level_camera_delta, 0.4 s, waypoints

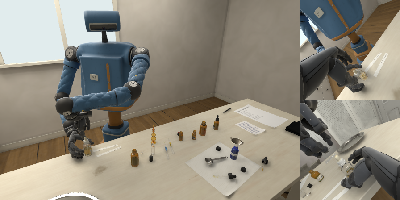R -347 591 715, 91 30 -28, -30 0 -96, 65, tips 17 6 123, 27 87 125, 6 88 125, -16 88 121. L -335 484 708, 0 100 0, 11 0 -99, 50, tips 17 -13 123, 27 -80 125, 6 -80 124, -13 -40 66. Camera 1537, 0 40 91, 100 1 0

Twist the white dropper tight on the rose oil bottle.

R471484509500500500501t500499500i500500500m500500500r500500500 L516440470500500500500t500501500i500500500m500500500r500500500
